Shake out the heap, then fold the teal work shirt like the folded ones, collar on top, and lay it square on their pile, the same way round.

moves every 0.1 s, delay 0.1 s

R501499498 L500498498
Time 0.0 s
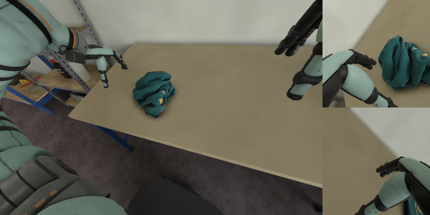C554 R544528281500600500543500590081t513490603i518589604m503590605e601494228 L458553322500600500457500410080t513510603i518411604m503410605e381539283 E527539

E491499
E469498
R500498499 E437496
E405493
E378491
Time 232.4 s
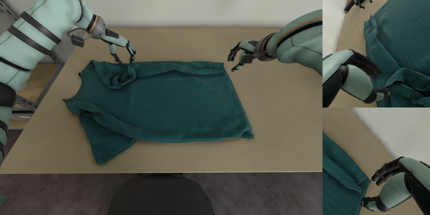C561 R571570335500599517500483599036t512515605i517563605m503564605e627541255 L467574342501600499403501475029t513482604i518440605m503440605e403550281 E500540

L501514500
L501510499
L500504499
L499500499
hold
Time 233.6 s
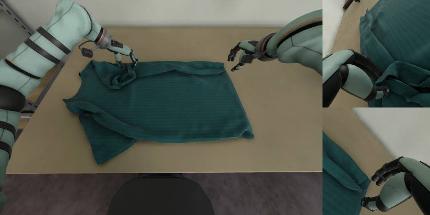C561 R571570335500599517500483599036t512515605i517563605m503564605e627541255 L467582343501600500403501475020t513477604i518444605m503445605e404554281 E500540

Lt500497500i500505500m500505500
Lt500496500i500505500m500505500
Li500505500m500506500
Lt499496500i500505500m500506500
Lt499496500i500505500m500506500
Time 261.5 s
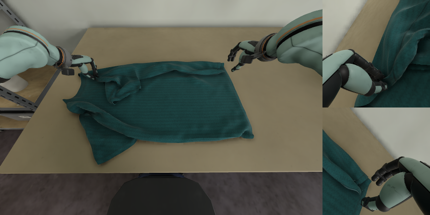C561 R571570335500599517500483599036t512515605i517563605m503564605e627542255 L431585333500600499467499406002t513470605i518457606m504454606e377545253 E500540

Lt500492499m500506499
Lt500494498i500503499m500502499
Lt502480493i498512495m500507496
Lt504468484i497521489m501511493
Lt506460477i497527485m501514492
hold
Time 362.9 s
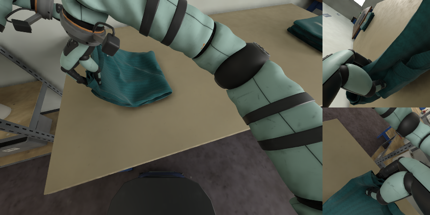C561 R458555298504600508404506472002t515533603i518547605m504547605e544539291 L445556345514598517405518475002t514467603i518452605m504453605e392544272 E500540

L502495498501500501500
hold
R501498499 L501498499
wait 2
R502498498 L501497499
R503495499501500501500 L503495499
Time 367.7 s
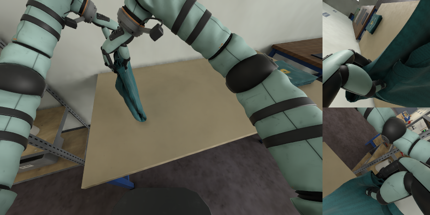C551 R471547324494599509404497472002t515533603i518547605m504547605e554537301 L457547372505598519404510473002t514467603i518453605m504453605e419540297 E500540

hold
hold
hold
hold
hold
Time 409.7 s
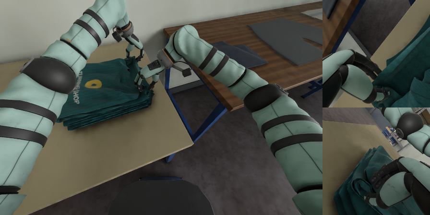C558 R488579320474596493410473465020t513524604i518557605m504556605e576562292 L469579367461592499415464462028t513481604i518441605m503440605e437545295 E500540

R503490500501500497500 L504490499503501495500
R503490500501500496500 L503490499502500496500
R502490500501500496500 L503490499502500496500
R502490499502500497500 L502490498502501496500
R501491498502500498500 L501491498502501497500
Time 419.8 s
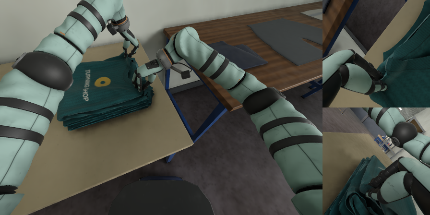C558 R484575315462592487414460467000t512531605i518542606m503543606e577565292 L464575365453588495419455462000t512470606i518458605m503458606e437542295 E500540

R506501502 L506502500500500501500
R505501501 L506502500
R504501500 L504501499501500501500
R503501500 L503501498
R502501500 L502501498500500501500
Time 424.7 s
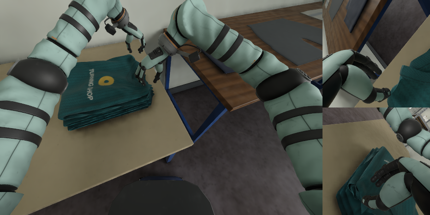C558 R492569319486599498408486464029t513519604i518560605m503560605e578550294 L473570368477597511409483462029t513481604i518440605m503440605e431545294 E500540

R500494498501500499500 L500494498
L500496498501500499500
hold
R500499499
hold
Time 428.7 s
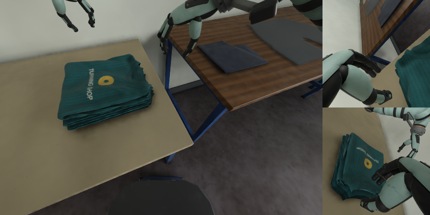C558 R512540315488599510402487516043t513512604i518568606m503567605e601529283 L439539348493598519420506441043t512488604i518432605m503432605e394538276 E500540

R503498497 L475498478500496498500
R504498497500502500500 L472498477500496498500
R505498497 L471499476500496498500
R505498497500501500500 L471499475500496498500
R505498497500502500500 L471499475499496498500
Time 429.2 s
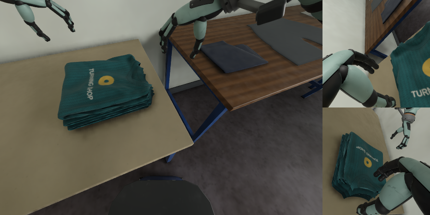C558 R514540315488599510403487518060t512503604i518576605m503576605e603528281 L424539336495598520425510435060t512497604i518424605m503424605e382538262 E500540

R505498497 L471499476499496497500
R505498497500501500500 L472499476500495497500
R504498497500502500500 L471499475500495498500e488491464
R504498497 L471499475500496498500e491488462
R505498497500501500500 L473499476500496498500e493497469
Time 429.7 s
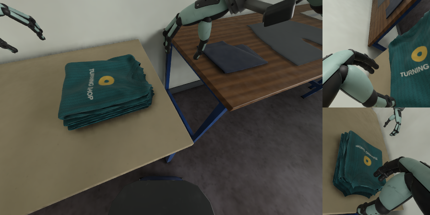C558 R516540314489599510403487521060t512503604i518576605m503576605e606528280 L408539324499598520431514429060t512497604i518424605m503424605e373534241 E500540

R505498498500501500500 L476499477499496498500e494516485
R504498499500501500500 L477499479499497498500e495526494
R503498498500501500500e502500498 L481500483500497499500e498519496
R503498498500501500500 L487500488
L494497492
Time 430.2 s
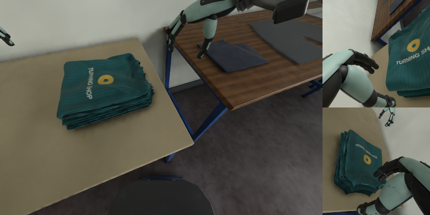C558 R518539313489599510404487523060t512503604i518576605m503576605e607528278 L396539314501598521436517425060t512497604i518424605m503424605e369542230 E500540

L499499496499499500500
hold
hold
hold
hold
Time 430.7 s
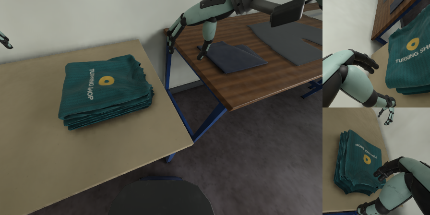C558 R518539313489599510404487523060t512503604i518576605m503576605e608527278 L395540313501598520437516424060t512497604i518424605m503424605e369543230 E500540

L501498497
R501498498 L502498497
hold
hold
R501499499
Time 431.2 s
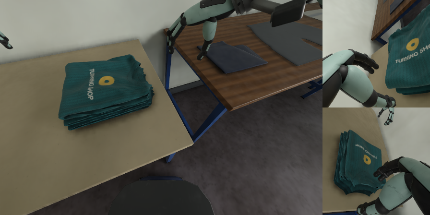C558 R518539313489599510404487523060t512503604i518576605m503576605e608527278 L395540313501598520437516424060t512497604i518424605m503424605e369543230 E500540

hold
hold
hold
hold
hold
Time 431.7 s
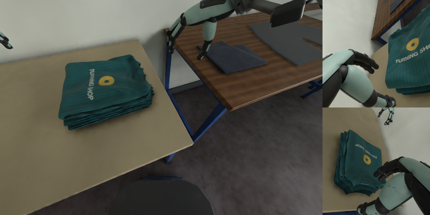C558 R518539313489599510404487523060t512503604i518576605m503576605e608527278 L395540313501598520437516424060t512497604i518424605m503424605e369543230 E500540

done
